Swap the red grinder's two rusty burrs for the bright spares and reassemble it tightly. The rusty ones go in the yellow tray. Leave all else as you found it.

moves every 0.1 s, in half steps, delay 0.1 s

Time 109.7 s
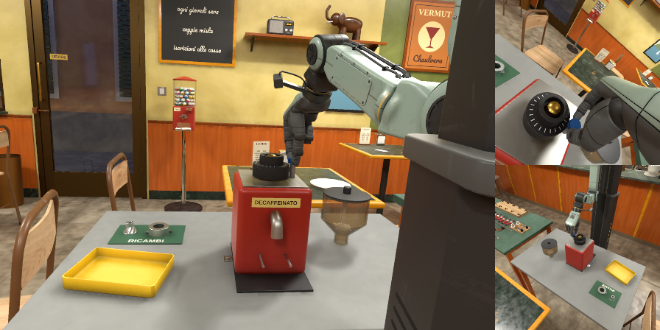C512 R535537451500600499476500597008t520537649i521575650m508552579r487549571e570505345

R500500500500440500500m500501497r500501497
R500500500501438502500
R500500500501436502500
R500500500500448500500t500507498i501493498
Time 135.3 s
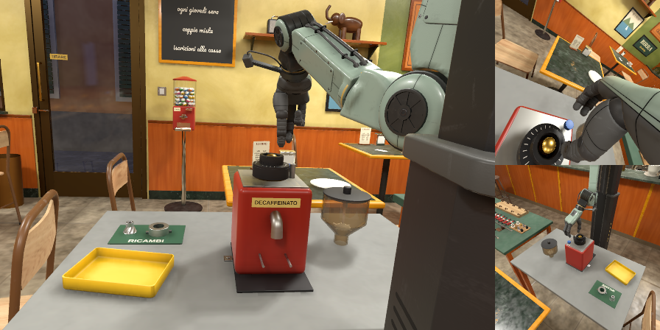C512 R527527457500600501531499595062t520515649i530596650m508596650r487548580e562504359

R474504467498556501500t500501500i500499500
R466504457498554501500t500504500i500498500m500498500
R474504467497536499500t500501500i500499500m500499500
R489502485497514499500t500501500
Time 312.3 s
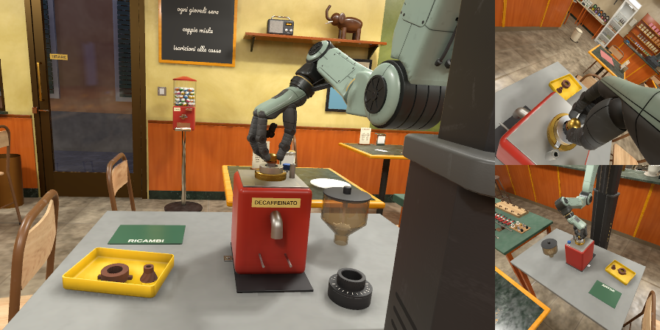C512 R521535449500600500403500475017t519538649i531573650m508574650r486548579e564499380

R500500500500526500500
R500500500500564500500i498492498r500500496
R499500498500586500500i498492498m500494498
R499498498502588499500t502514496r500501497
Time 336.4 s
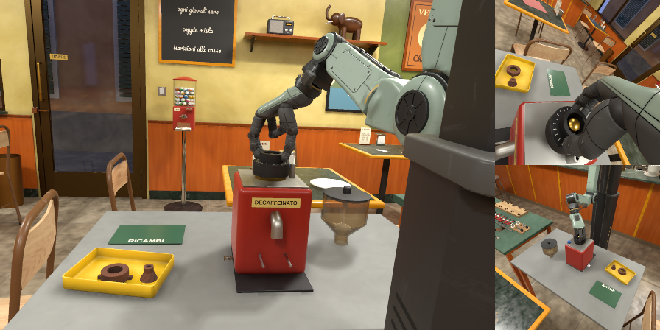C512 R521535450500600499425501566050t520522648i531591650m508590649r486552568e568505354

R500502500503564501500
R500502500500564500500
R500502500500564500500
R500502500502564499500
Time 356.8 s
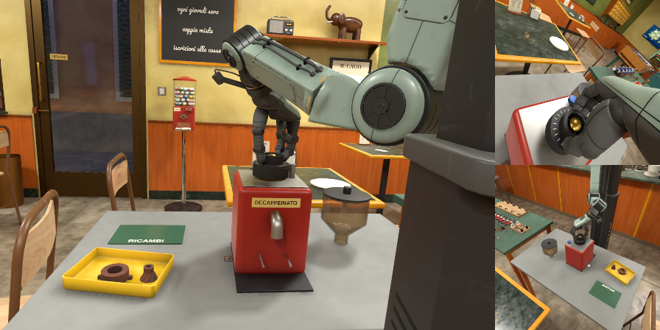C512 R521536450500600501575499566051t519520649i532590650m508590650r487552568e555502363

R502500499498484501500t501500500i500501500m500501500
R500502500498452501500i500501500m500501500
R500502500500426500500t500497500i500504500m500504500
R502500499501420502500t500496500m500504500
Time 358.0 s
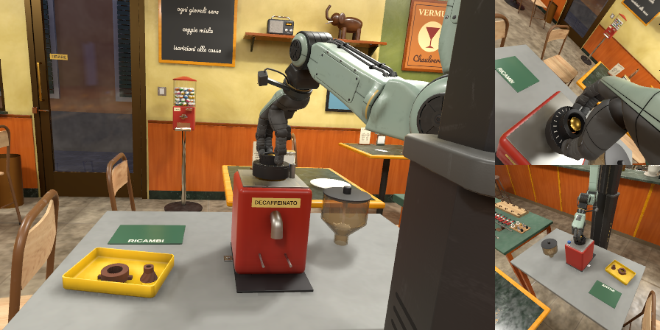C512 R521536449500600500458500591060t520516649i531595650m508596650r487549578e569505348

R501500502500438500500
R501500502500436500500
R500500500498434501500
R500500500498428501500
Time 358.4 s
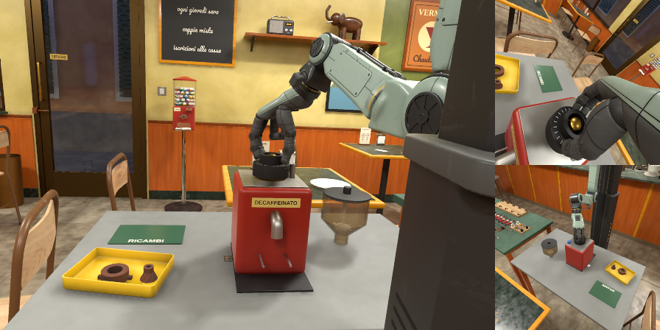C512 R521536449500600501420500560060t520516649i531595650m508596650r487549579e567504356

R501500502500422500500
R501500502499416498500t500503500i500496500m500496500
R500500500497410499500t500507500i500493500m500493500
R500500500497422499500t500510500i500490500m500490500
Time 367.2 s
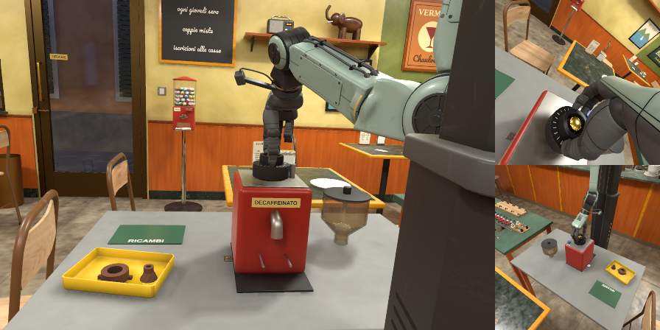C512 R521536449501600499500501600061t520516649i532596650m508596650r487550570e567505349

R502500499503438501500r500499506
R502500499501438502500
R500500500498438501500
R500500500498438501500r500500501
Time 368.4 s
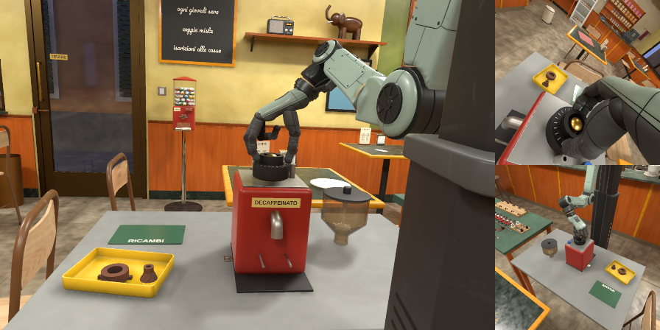C512 R521536450500600501400500496055t519519649i531593650m508592650r487549579e565501373

R501500497t500505499i500498499m500497498
Rt501514497i499495498m500493497r500500497
R501500497500510500500t502523495i498490498m500488497r500500496
R502500499500544500500t503523495i499489498m500488497
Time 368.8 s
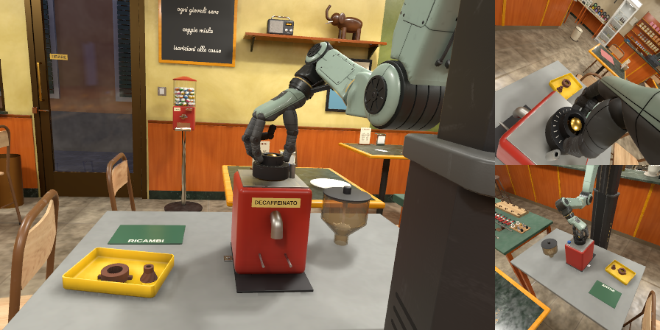C512 R521536450500600500403500477050t518521649i531591650m508591650r487549578e564499379

R501500497500574500500t503524495i499488498m499487497r500500497
R501498497500586500500r500500497
R499498498500586500500t503523495i498488498r500500497
R500500500500580500500m500486497r500501497
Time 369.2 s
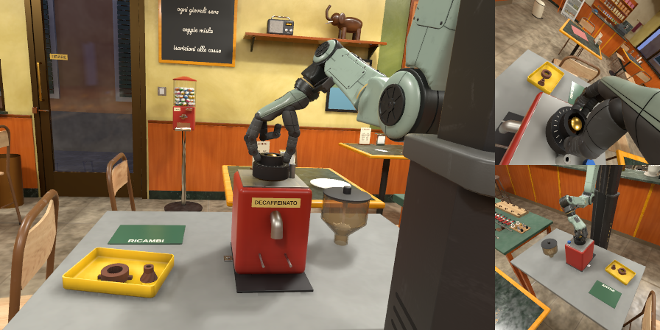C512 R521536449500600500405500530049t518522649i531590650m508591650r487549574e567503362

R500498500502574499500t504523495r500501497
R499498498502570499500
R499498498502566499500m500487497r500501497
R499498498500564500500
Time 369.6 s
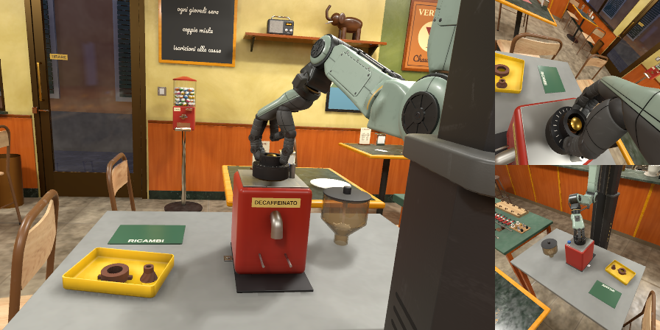C512 R521536450500600500434500575049t519522649i531590650m508590650r487550570e568505350

R499498498500564500500
R500498500502564499500r500501498
R499498498502564499500
R499498498500562500500
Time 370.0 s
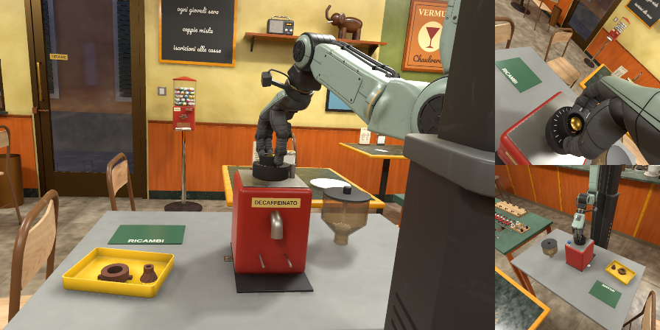C512 R521536449500600500477500597049t519522649i531590650m508590650r487551568e569505347

R500498500499564498500
R502498499499548498500
R504498499500522500500t510523496m499486496
hold
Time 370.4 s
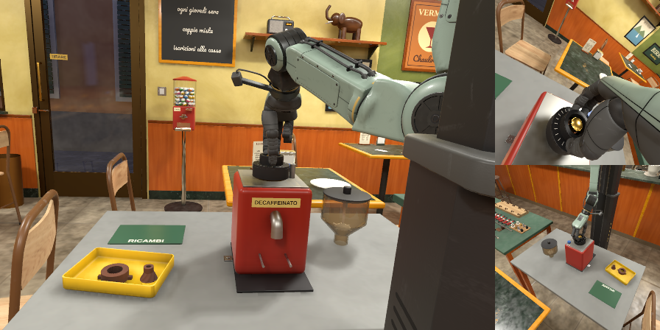C512 R521537450500600501514499599049t514522648i532589650m509591650r487551567e567505350

hold
Rt511528494i497487497m499484495
R502498499497508499500t512533492i497484497m499482495
R502498499497524499500t512534492
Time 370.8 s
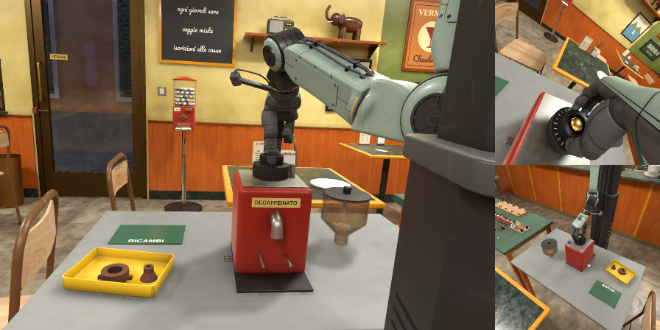C512 R521537450500600501514499599049t515522648i532589650m509590650r487551567e567505350

R504498499500538500500m499482494
R504498499500546500500t513534491i496484496
R502498499500546500500
R504498499500532500500t516534491i496484496
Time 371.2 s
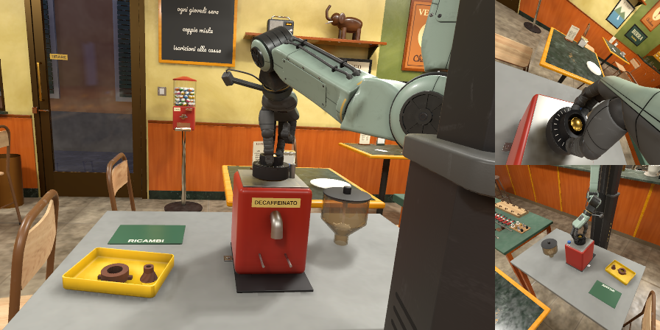C512 R521537450500600501539499592048t514522648i532589650m509590650r487551567e563504354

hold
Rt518534491m498481494
hold
Rt515526495i497488498m498486496
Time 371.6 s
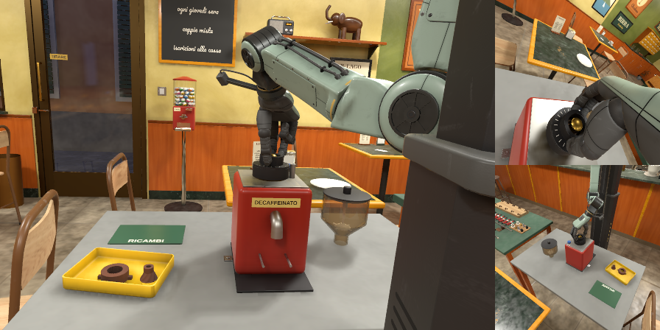C512 R521537450500600501546499589048t514522648i532588650m509590650r487551567e562504355

R504498499497504499500t505509499i499496499m500495499
Rt499500500i500501500m501500500
R504498499500502500500t499499500m501501500
R502498499500498500500m500501500
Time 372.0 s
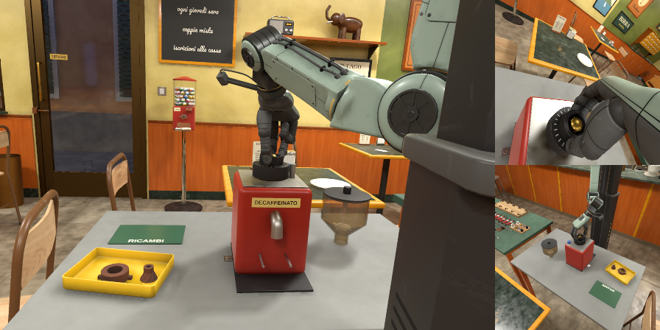C512 R521536450500600500546500589051t513520648i533590650m509591650r487551567e562504355

Rt500500499i499500500m500501500
R502496499500498500500t500498500i500502500m500503500
R502484499t502494500i499506500m500505500r500499504
R499468498500498500500t505495501i498506500m499504500r500497507
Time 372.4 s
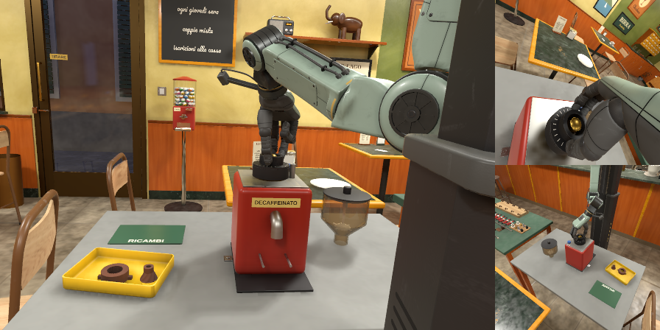C512 R521536450500600500544500590055t513518648i533592650m509594650r487551567e562504355

R499456498t505498500i498504500m499501499r500497508
R500454500t504501500i499500500r500498507
R499470503t502502500r500500506
R500490500
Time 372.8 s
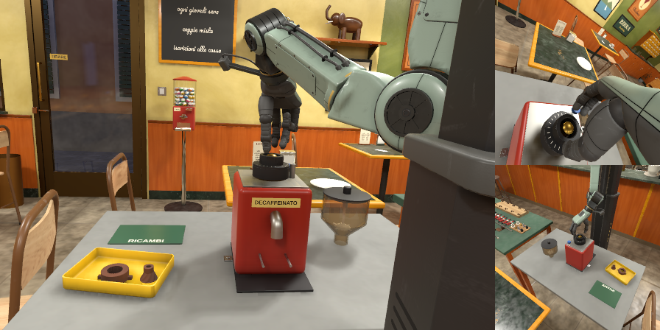C512 R521527449500600501544499590061t519516649i531596650m508596649r487548576e560504358

Ri500499500
R500500500r500500501
hold
R500500500t500497501i499504501m499494498
Rt500488502i496514502m498479487
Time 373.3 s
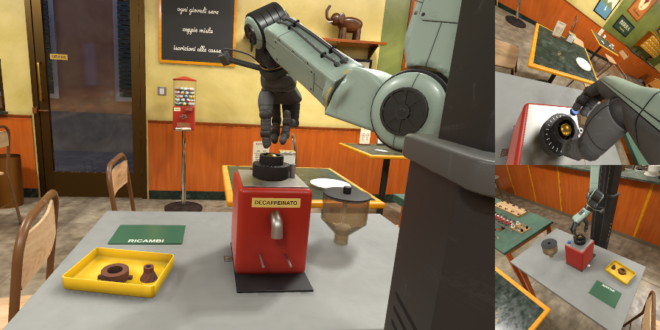C512 R521526449500600500544500590060t519516649i531595650m508596649r487548580e560504358

Rt500478501i493520501m498464466
Rt501476498i493524498m500464450
Rt501482497i493516496m501481458
Rm501494475
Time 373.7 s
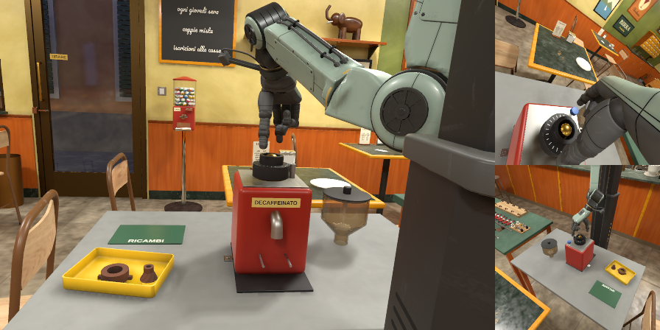C512 R521526449500600500544500590078t520491649i523622649m507554600r487548580e560504358

Rt500496499i497503499m501499490
hold
R501500502500498500500t500501501i499492502m500499498
R508500512500478500500t500505501i500488502
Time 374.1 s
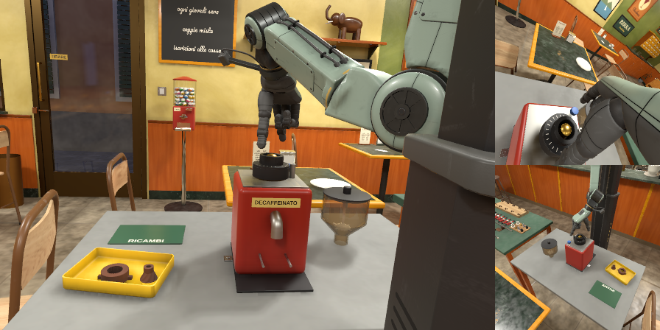C512 R521526450500600500543500590082t520487648i520624649m508553590r487548580e560504358

R518500521500456500500t500508501i500489501
R522500526500446500500t500510501i500492500
R522500528501444502500t500510501i500492500
R523500530501444502500t500511500i500490500
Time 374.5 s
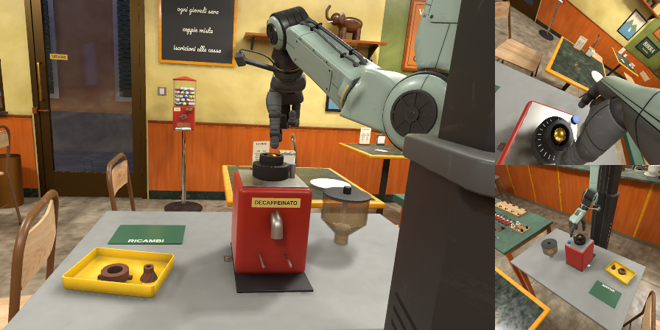C512 R525526455500600500507500600064t520498649i520610650m508553590r487548580e564504355

R522500528500446500500t500511500i500489500
R520500529502446499500t500510500i500489500
R520500529503444501500t500510500i500489500
R522500528501446502500t500510500i500489500
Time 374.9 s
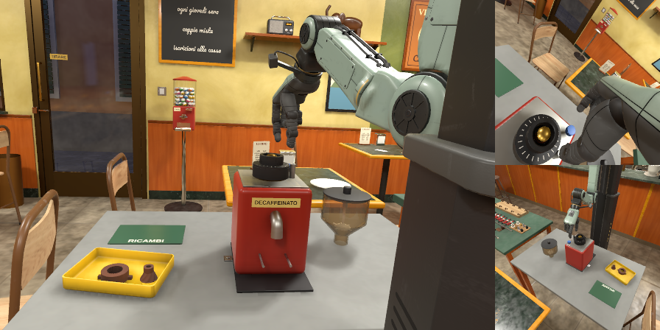C512 R530527461500600500465500594045t520510649i520596650m508553590r487548580e566504359

R522504526500448500500t500509500i500489500
R516522522500446500500t500509500i500489500
R512540517500448500500t500510500i500495500
R507532508500466500500t500510500i500496500
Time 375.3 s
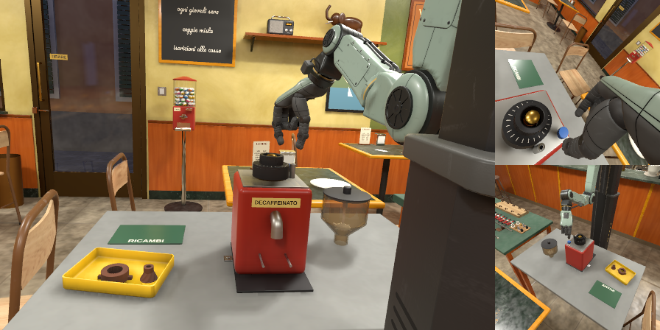C512 R534531466500600500431500573027t520522649i520584650m508552590r487548580e567502367

Rt500501499i500496499
R500500500t501509498i502485497m500500497r500500498
Rt500501500i500499500m501500500r500500501
R500502500t500503501m500500501r500500501
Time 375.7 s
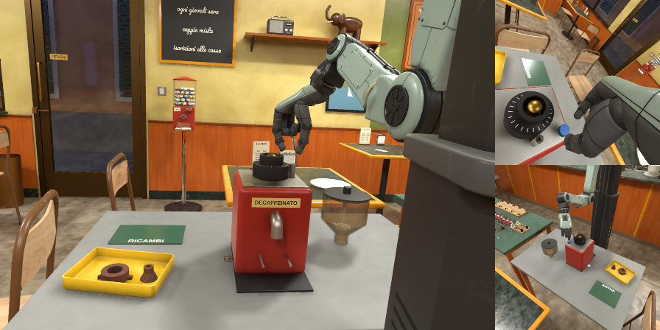C512 R534533466500600500427500569016t520529648i521576649m508552588r487548579e568502368

R500518500t500502500i500502500m500500501r500500501
R497534499t499502500i499503500m500500501
R497540499
R499538498t499501500i499502501
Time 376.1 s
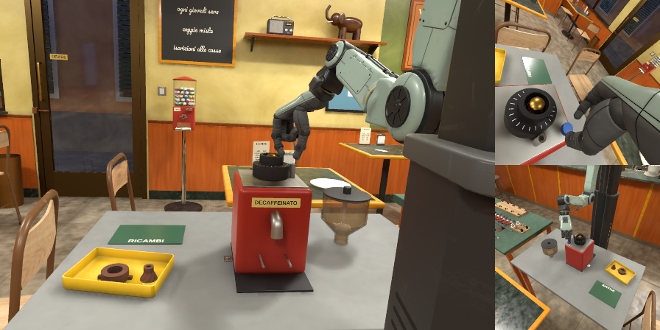C512 R533539466500600500428500569016t519531648i520581650m508552590r487548580e568503366

R499530498t500504500i500496500
R500524500t500505500i501492500
R500514500i500495500
Rt500504500i500496500
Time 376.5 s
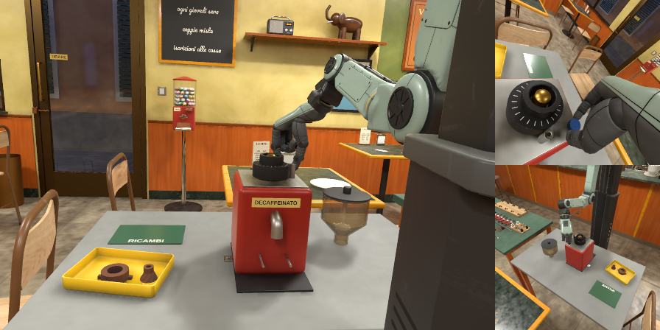C512 R533544466500600500428500569011t519535649i521576650m508552590r487548580e568503365

Rt500501500i500498500m500500499
Rt501506498i501493498m500500497r500500498
Rt501510497i502489496m500499496r500500496
Rt501512497i502488496m500500496
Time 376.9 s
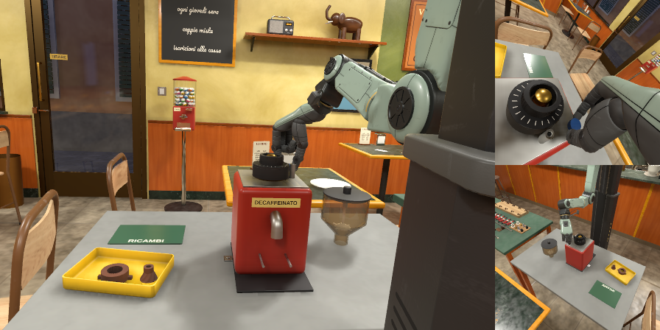C512 R533544466500600500428500569009t519536648i521575650m508552588r487548578e568503365

R500498500t501513497m500500496r500500496
R500490500m500500496r500500497
R500478500m500500496r500500497
R500460500m500500496r500501497
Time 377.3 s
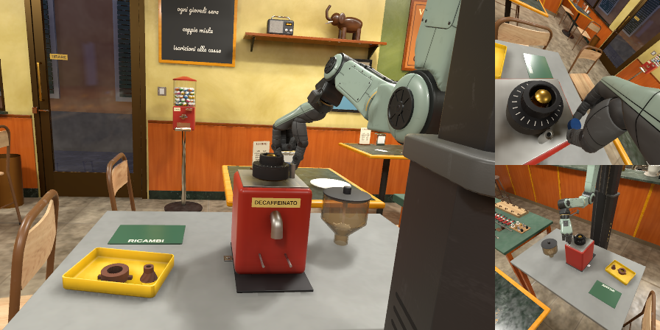C512 R533542466500600500428500569008t519536648i521574649m509552583r487548574e568503365

R502448499
R502452489m500500496r500501497
R503464472
R503480453t502512497m500501497r500501497
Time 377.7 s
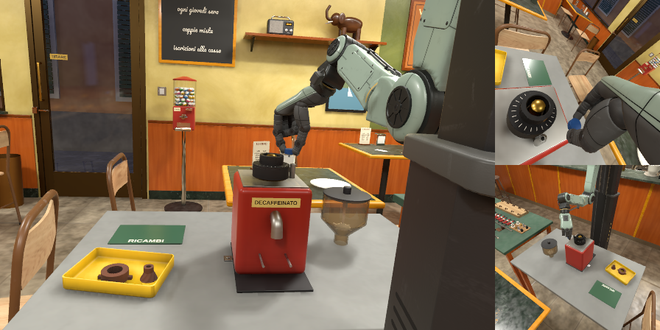C512 R534533464500600500428500569008t519536648i521574649m509553579r487549571e568503366

R505494441
R504508444
R504514456m500501499r500502499
R503512478
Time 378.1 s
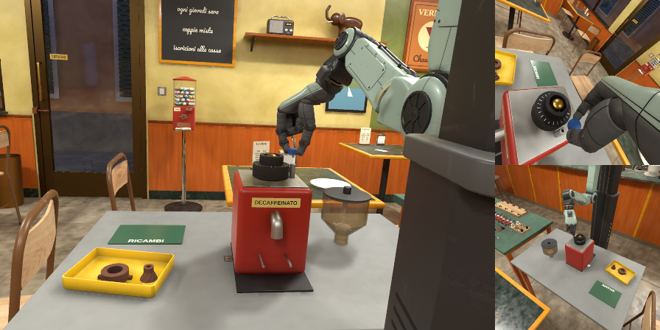C512 R535533452500600500428500569009t519536648i521574649m509554577r487551568e569505354

R500506494
hold
hold
R502506499500498500500
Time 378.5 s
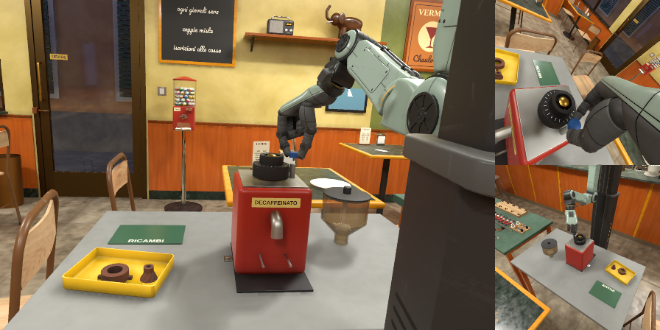C512 R535533451500600500428500569009t520536648i521574649m509554576r487552568e569505353

R504512499
R504514501
R501512502
hold
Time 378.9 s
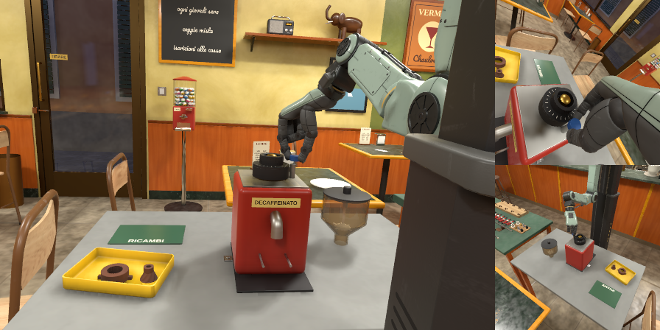C512 R535536451500600500427500568009t520536648i521574649m509554576r487552568e569505353

hold
R502500499
R503494501
R503500501
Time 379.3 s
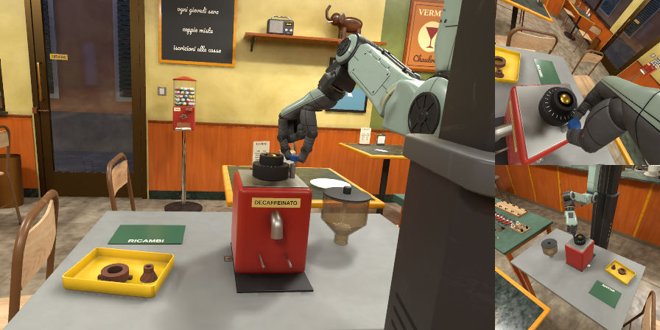C512 R536535451500600500427500568009t520536648i521574649m509554576r487552568e569505353

R502508499
hold
hold
hold
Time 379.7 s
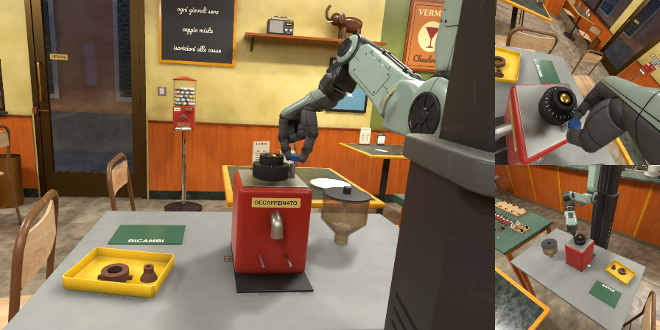C512 R536536451500600500427500568009t520536648i521575649m509554576r487552568e569505352

R498498501
R497490499
R496494499
R496502499
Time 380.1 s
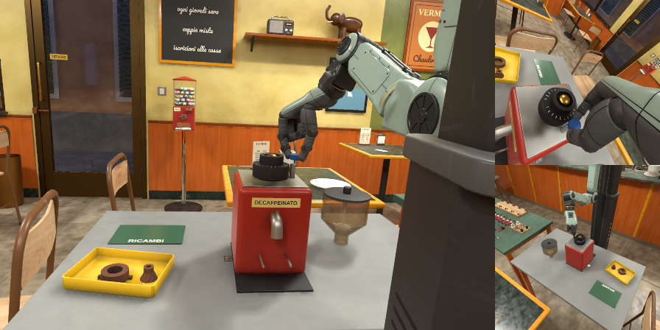C512 R535534451500600500427500568009t520536648i521575649m509554576r487552568e569505353

R496508499
R497510499
R500506500
hold
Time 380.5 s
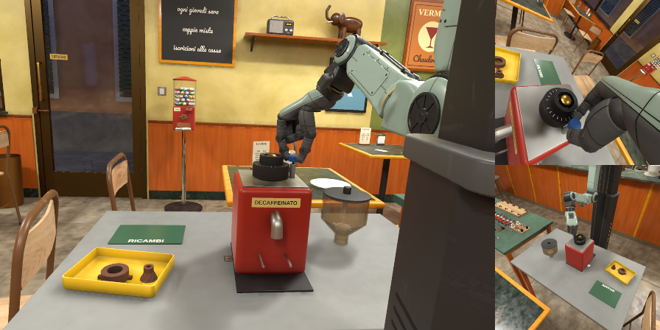C512 R535536451500600500427500568009t520537648i521575650m509554576r487552568e569505352

hold
hold
R502504499
R502506499500504500500
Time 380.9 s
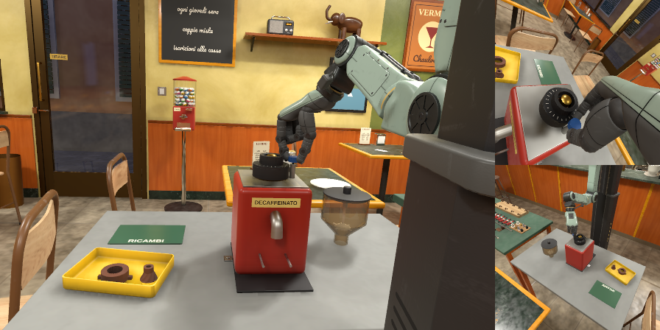C512 R535536451500600500427500568009t520537648i521575650m509554576r487552568e569505352

R500506500500528500500
R501502497500552500500
R501502497500562500500
R499502498500564500500
